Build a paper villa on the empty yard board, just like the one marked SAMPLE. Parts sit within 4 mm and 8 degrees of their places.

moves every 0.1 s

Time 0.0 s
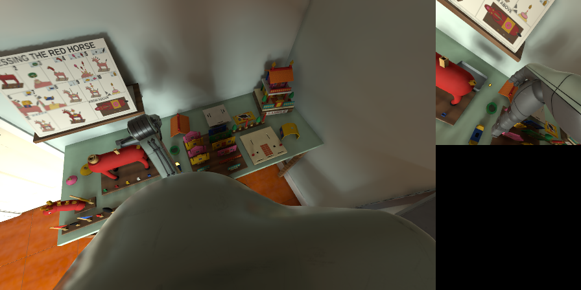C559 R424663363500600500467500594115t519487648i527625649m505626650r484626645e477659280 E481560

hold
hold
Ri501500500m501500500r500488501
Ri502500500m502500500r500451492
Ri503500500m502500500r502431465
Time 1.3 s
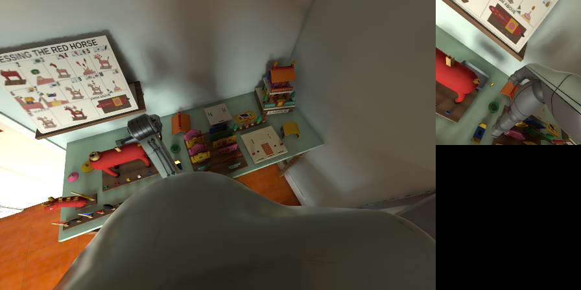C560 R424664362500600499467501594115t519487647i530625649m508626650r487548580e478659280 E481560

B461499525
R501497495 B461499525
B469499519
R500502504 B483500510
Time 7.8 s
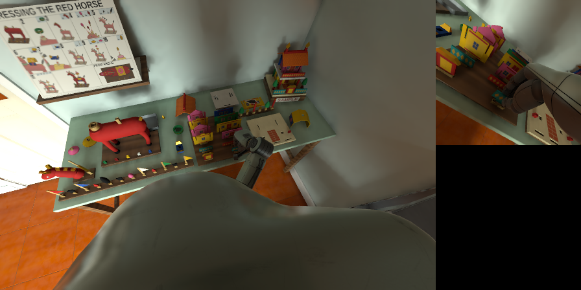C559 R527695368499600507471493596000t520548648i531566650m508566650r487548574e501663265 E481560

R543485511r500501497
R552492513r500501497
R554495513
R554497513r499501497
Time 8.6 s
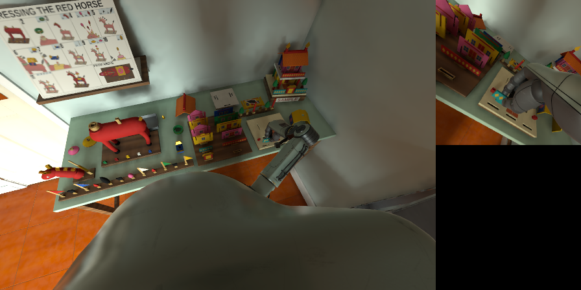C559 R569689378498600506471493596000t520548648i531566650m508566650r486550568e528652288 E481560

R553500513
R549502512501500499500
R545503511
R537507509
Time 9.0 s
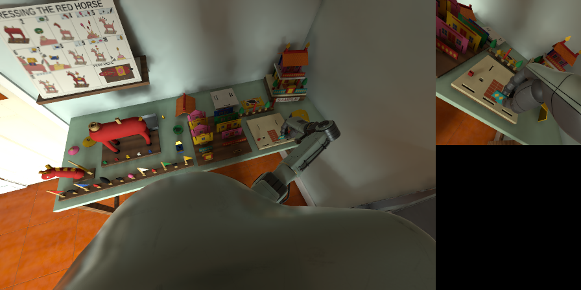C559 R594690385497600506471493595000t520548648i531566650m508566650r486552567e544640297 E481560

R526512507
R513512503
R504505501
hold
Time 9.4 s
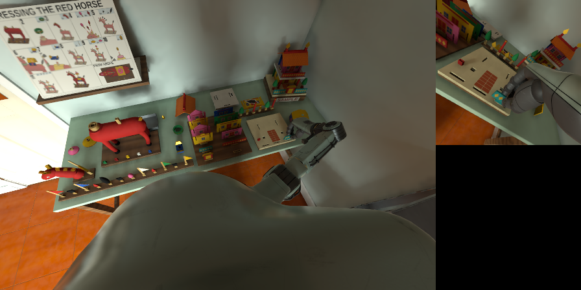C559 R601693386498600507471493595000t520548648i531566650m508566650r486552567e550634300 E481560

hold
hold
hold
R500501500
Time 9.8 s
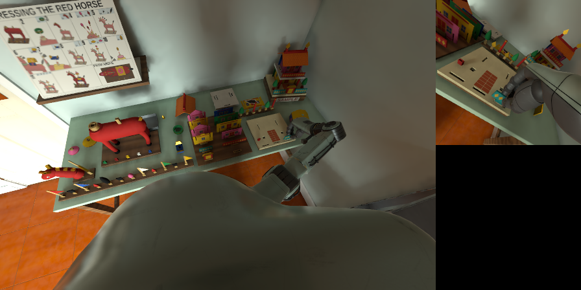C559 R601693386498600507471493595000t520548648i531566650m508566650r486552567e550634300 E481560

R500502501500501500500
R501503502499501500500
R500504502
R500504501
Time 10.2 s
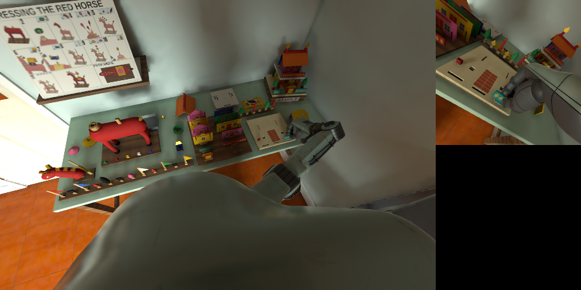C559 R601695387498600506472494596000t520548648i531566650m508566650r486552567e550634301 E481560

R499505500
R500504500
R500504500
R500505500
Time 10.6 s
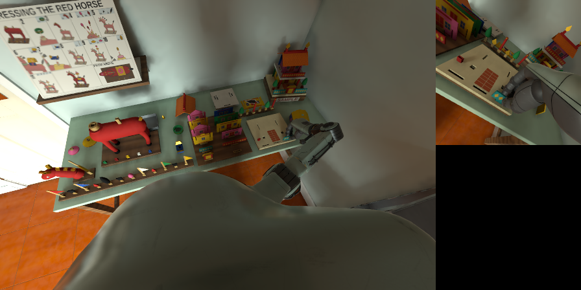C559 R601697387498600506472494596000t520548648i531565650m508566650r486552567e550633301 E481560

R500505500
R500504500
hold
hold
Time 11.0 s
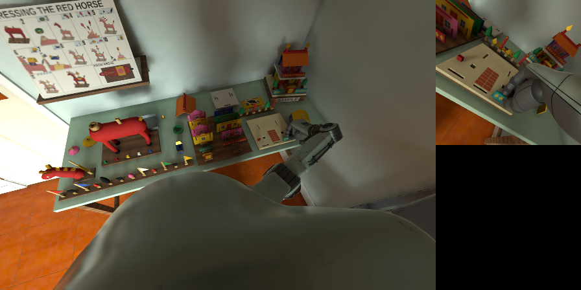C559 R602698387498600506472494596000t520548648i531565650m508566650r486552567e551633301 E481560

Rt501509497i499494498m500495498
R500501500t500503499i500498499m500498499
Rt500499500i500501500m500501500
hold
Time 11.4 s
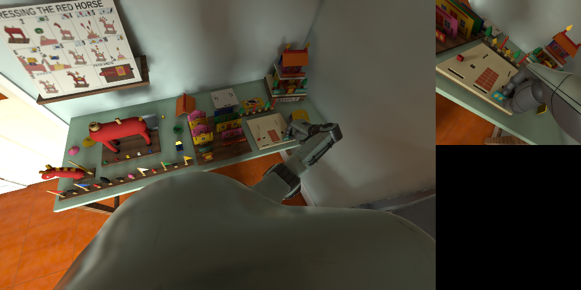C559 R602698387498600506472494596002t520546649i531566650m508567650r486552567e551633301 E481560

Ri500501500m500501500
Rt500499500i500501500m500501500
Rt500497500i500504500m500504500
Rt500494500i500506500m500505500r500498504
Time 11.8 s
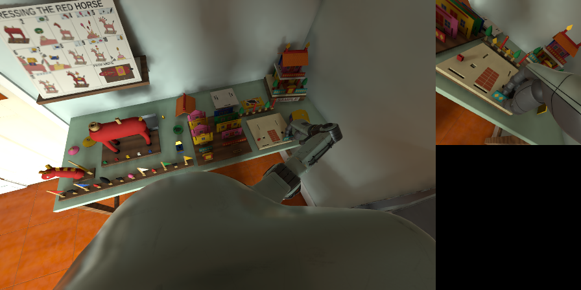C559 R602698387498600506472494596005t520544649i531568650m508569650r486552567e550633301 E481560

Ri500504500r500499506
Rr500499506
R499498500r500499506
R498487499r500499505
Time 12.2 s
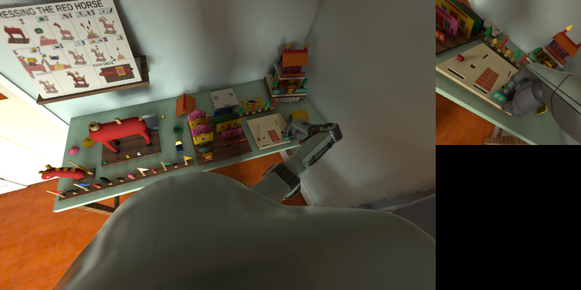C559 R601697387498600506472494596014t520540649i531572650m508572650r486550576e550633301 E481560

R494478499r500498505
R482480497
R469486495
R460491494
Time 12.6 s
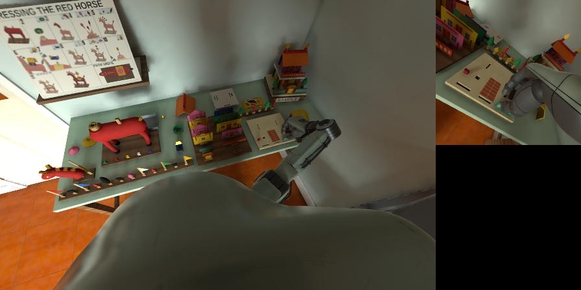C559 R592689385499600506472494596014t520540649i531572650m508572650r486548579e544640298 E481560

R454493494500500501500
R448496493501500501500
R446498492501500501500
R446499491501500501500
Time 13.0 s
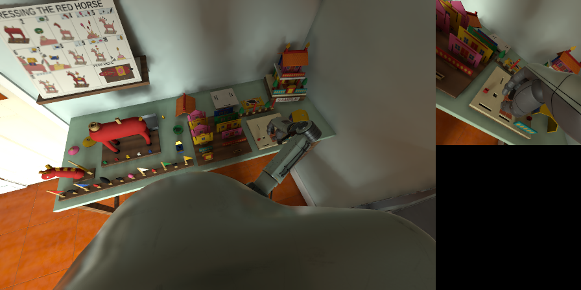C559 R570687382499600508473492596014t520540649i531572650m508572650r486548579e529651290 E481560

R447499492501499501500
R446499492501499502500
R447499492
R447499492501500501500
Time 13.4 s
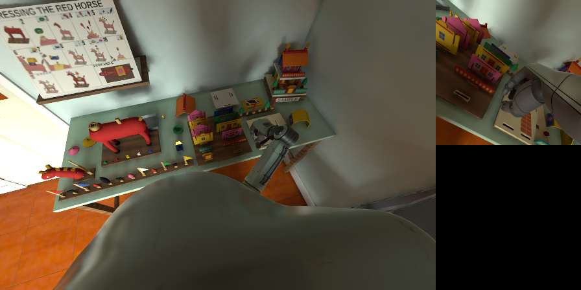C559 R546686378498600509472490596014t520540649i531572650m508572650r486548579e514658280 E481560

R447499492
R447499492
R448499492501499501500
R447499492
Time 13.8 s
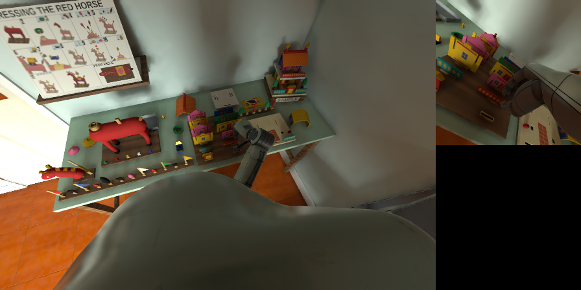C559 R523686375498599511472489595014t520540649i531572650m508572650r486548579e503662270 E481560

R447499492501500501500
R448499492502500502500
R448500491
R448501491501499501500
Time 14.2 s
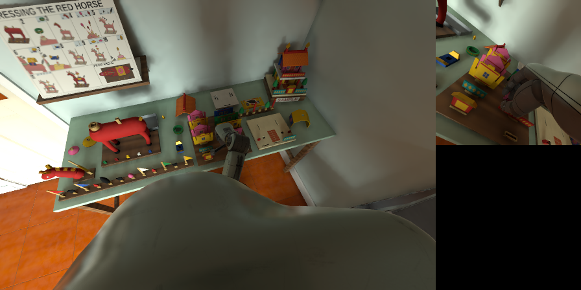C559 R500686371497599513472487595014t520540649i531572650m508572650r486548579e496663259 E481560

R448503492
R454506493501500501500
R467511495
R482512497
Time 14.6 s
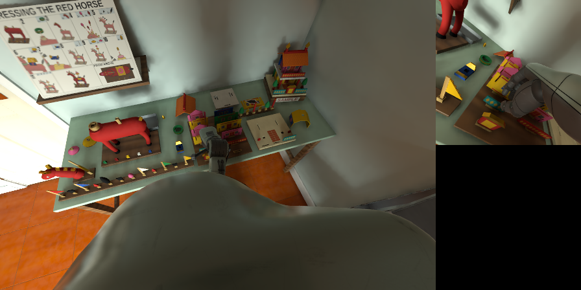C559 R483688368497599513472486595014t520540649i531572650m508572650r486548579e495663252 E481560

R493508499
hold
hold
hold
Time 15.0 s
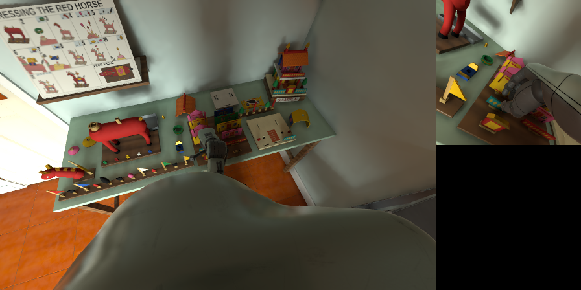C559 R481690368496599513472486595014t520540649i531572650m508572650r486548579e495663251 E481560

R501508499500499500500
R501516499t499501500i499498500m500498500
R500518499t499505500i499495500m500495500
R500516500t500505500i500495500
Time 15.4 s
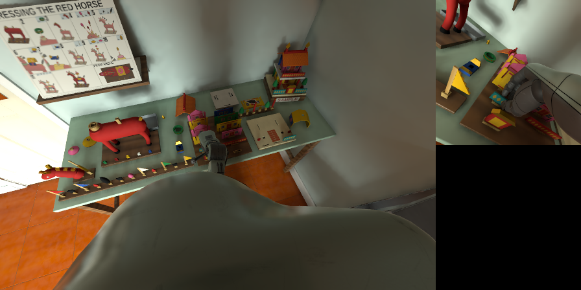C559 R482697368496599513471486595008t519542649i530569650m508569650r486548579e495663249 E481560

R500510500t500505500i500495500m500495500
Rt500504500i500495500m500495500
Rt500504500i500495500m500495500
Rt500502499i500498499m500499499
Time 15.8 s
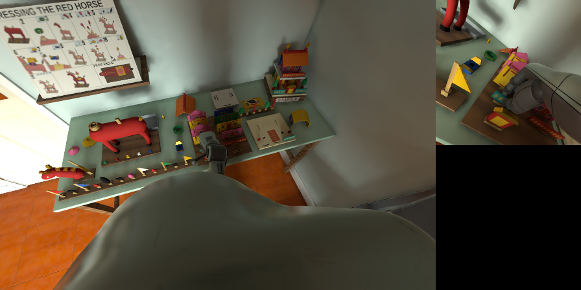C559 R482698368496599513471486595001t519545649i531565651m508566651r486548579e495663249 E481560

Rt501508497i499496498m500497497r500501498
Rt502514495i498494497m500494496r500500496
R500498499t502514495i498492497m500493496
R501486500m499493497r500500497
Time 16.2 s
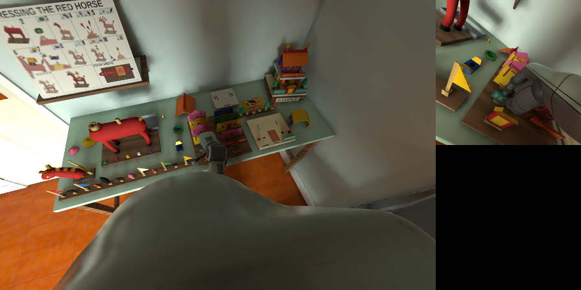C559 R482698367496599513471486595000t520547648i531565650m509566650r486548576e495663248 E481560

R504474500r500500497
R520469502r500500497
R537474504r500501497
R549485506499500500500r500501497
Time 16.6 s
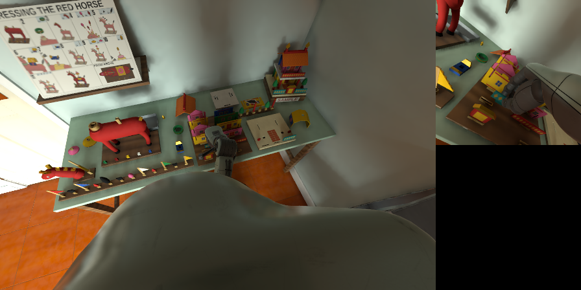C559 R490687369496599514471486595000t520547648i531565650m508565650r486549572e495663253 E481560

R554495507498500500500
R555500506498500499500r500501497
R555501506498500499500
R555501506498500499500
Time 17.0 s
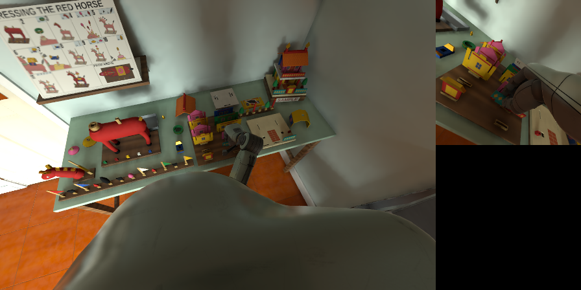C559 R517686372496599511471488595000t520547648i531565650m508565650r486550568e499663263 E481560

R555501506t501513496i498492497r500502499
R554502506499501499500
R554502506498501499500
R554501506
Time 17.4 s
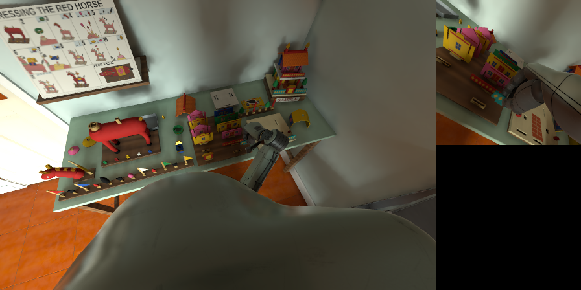C559 R541687374496599509471490595000t520547648i531565650m508565650r486552568e508661274 E481560

R554501505499500498500
R554503505498500498500
R551506505
R537512504
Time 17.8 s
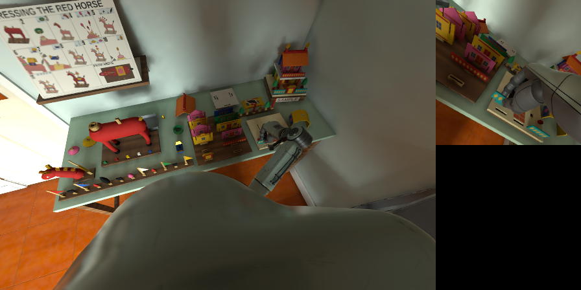C559 R563689376497600507471492595000t519547648i531565650m508565650r486552568e521656283 E481560

R521516502
R508511501
hold
hold
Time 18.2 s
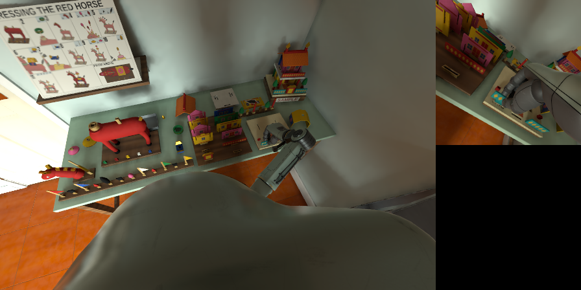C559 R567693377497600507471492595000t519547648i531565650m508565650r486552568e524655284 E481560

hold
hold
R500501500499501500500
R499502500498503500500
R499503500498503499500
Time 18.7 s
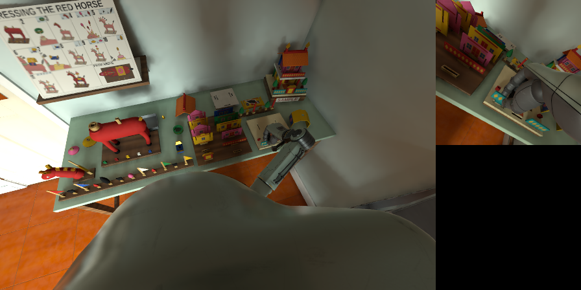C559 R567693377498600506473494596000t519547648i531565650m508565650r486552568e523655284 E481560

R500504499499502499500
R500505499500501500500
R500505500
R500505500
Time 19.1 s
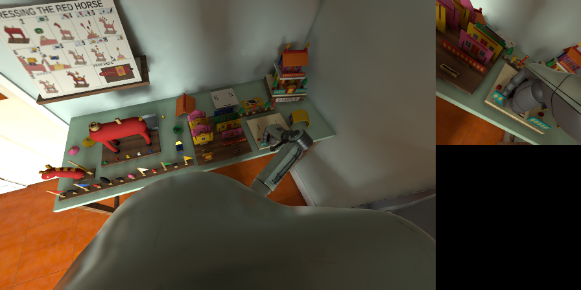C559 R567695377498600505475494597000t519547648i530565650m508565650r486552568e523655284 E481560

R500505500
R500505500
R500505500
hold
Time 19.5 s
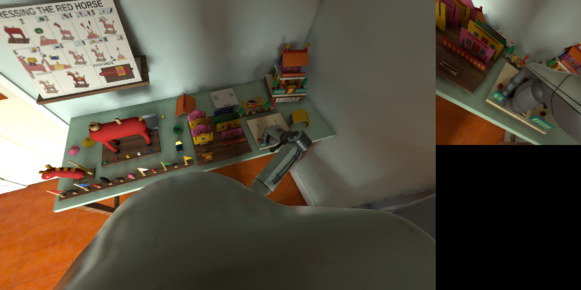C559 R567698377498600505475494597000t519547648i530565650m508566650r486552568e523655284 E481560

hold
Rt501510497i499494498m500495498
Rt500503499i500498499m500498499
Rt500499500i500501500m500501500
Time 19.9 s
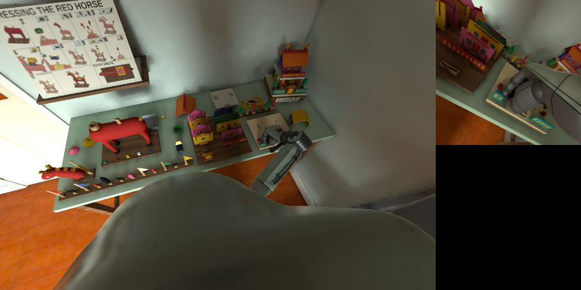C559 R567698377498600505475494597000t519546648i531565650m508566650r486552568e523655284 E481560

hold
Ri500501500m500501500
Rt500499500i500501500m500501500
Rt500497500i500503500m500503500
R500499500t500494500i500506500m500505500r500498503
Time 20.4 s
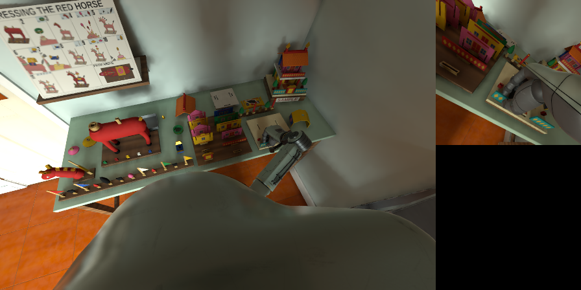C559 R567698377498600505475494597005t519544649i531568650m508568650r486552568e522655284 E481560

Rr500497507
Rt500497500r500497508
R500498500r500499507
R498488499r500500505
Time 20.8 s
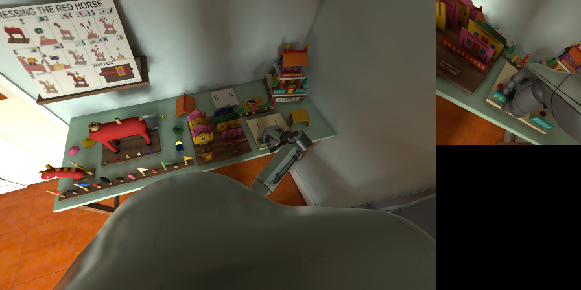C559 R567697377498600505475494597014t519540649i531573650m508572650r486549576e522655284 E481560

R494477498t500499500i500501500m500502500r500500503
R478476495t500498500i500502500
R461481491
R451485488
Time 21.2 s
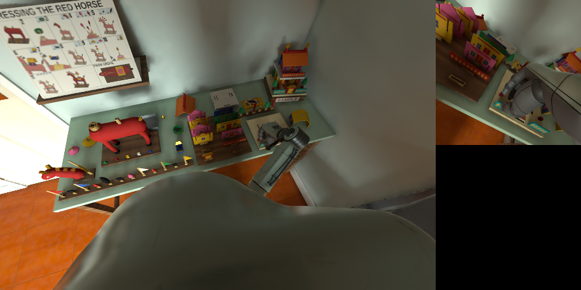C559 R558688374499600506475494597017t519538649i531574650m508574650r486549579e517657281 E481560

R449489487500499501500
R449492487
R449493487500499501500
R449493487
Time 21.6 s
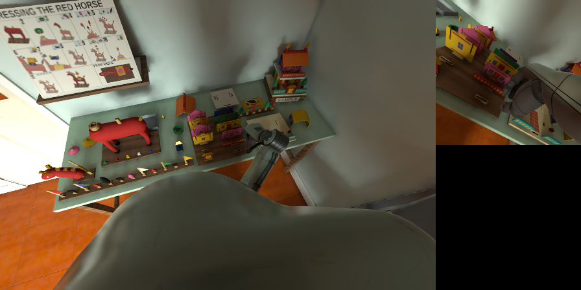C559 R536684369499600506474494596018t519538649i531575650m508574650r486549579e506662271 E481560

R449494487500499501500
R449494487500498501500
R449494487
R449495487
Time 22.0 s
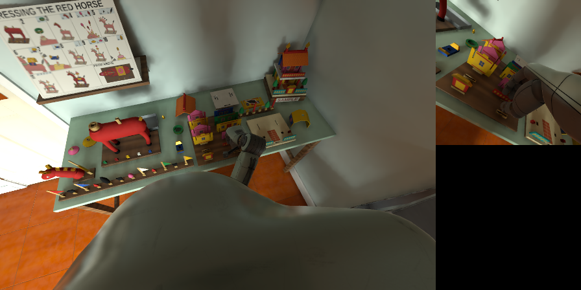C559 R513681363499600506472494596018t519538649i531575650m508574650r486549579e497663260 E481560

R449496488500499500500
R449497488
R452500488501499501500
R465506491
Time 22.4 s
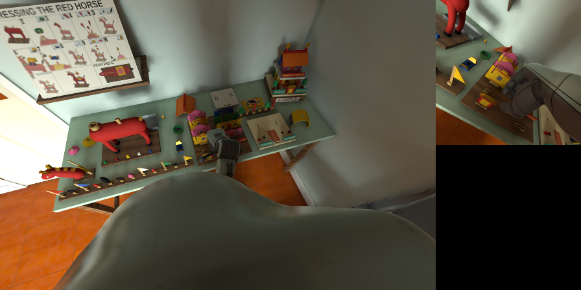C559 R491680357499600507472493596018t519538649i531575650m508574650r486549579e494663250 E481560

R479511494
R490508497
R497503500
hold
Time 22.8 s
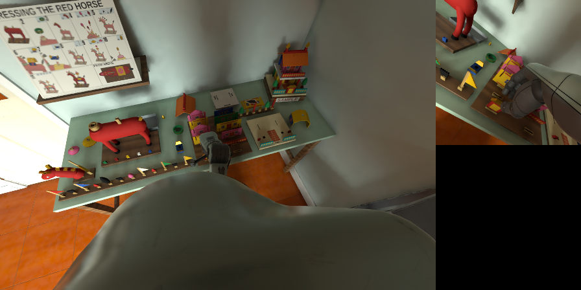C559 R485683355499600507471493596018t519538649i531575650m508574650r486549579e494663246 E481560

hold
R500508500
R500517499499500501500t500502500i500498500m500498500
R500520499t500505500i500494500m500494500
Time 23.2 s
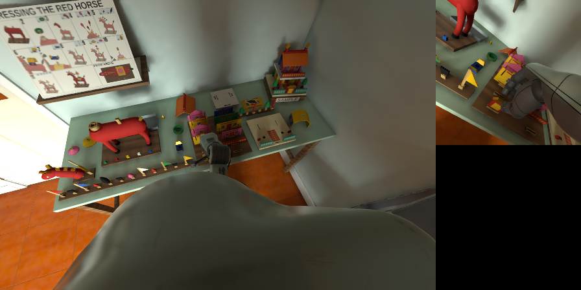C559 R485686355498600506471493596017t519538649i531574650m508574650r486549579e494663245 E481560

R501517500
R500510500t500505500i500494500m500494500
Rt500504500i500494500m500494500
Rt500502500i500494499m500494499
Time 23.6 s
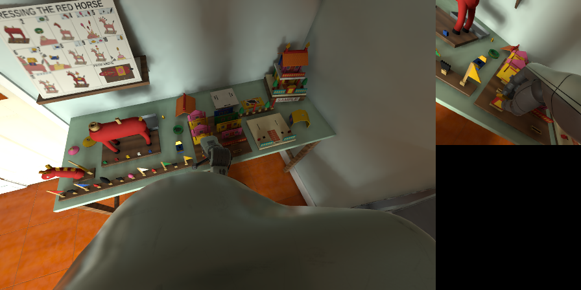C559 R485691355497600506471493596006t519543649i531567651m508567651r486549579e494663243 E481560

Rt501503499i499498499m500498499
Rt502510496i499497498m500497497r500500498
Rt502516495i498495498m499495497r500500496
R500498500t502516494i499493497m499493496
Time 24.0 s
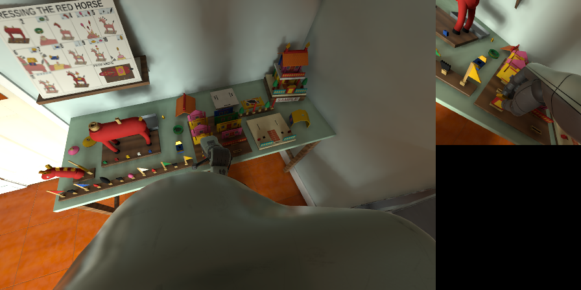C559 R485691355497600506471493596004t519544648i531566650m508566650r486549577e494663243 E481560

R501487500t502515495r500500497
R506477502r500500497
R522475507r500501497
R539480511r500501497
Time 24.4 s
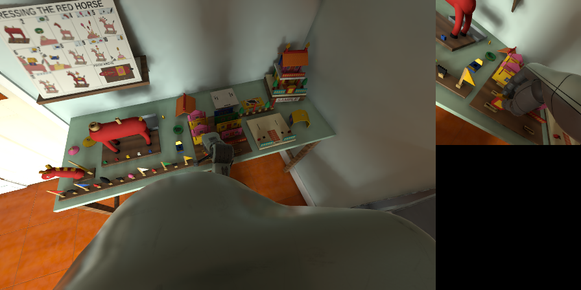C559 R489683357497600506471493596003t519544648i531566650m508566650r486549573e494663248 E481560

R549486513r500501497
R552491513
R552493514t501514496i498493498r500501497
R552494514
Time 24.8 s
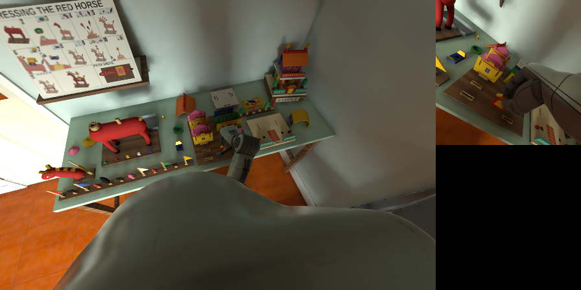C559 R511678362497600506471493595003t519544648i531566650m508566650r486550569e498663261 E481560

R552494514
R552494513
R552494513
R552494514
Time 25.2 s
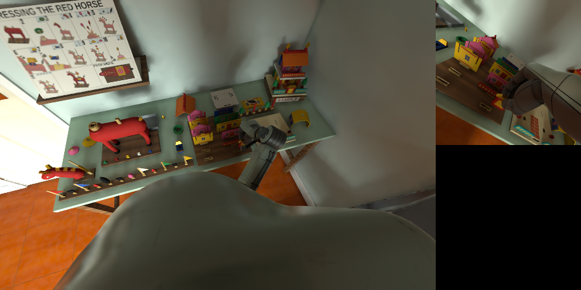C559 R534676368497600506471493596003t519544648i531566650m508566650r486551568e508661274 E481560

R551494514
R551494513501500500500
R551494513
R552494513
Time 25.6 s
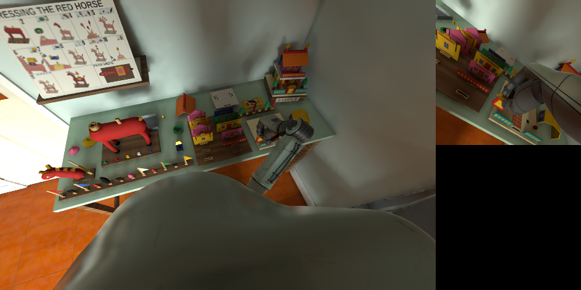C559 R557674375496600507471492595003t519544648i531566650m508566650r486551568e522655285 E481560

R552496513
R550501513
R544514512
R535527509
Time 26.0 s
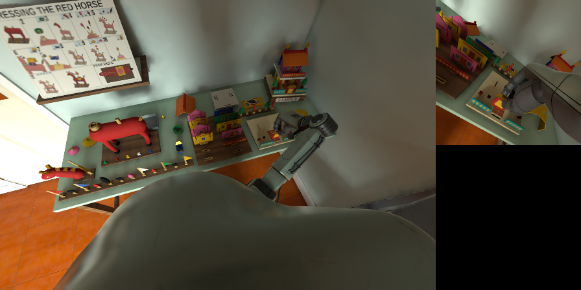C559 R578675381496600507471492595003t519544648i531566650m508566650r486551568e535647293 E481560

R520531505
R507528502
R500517500
hold
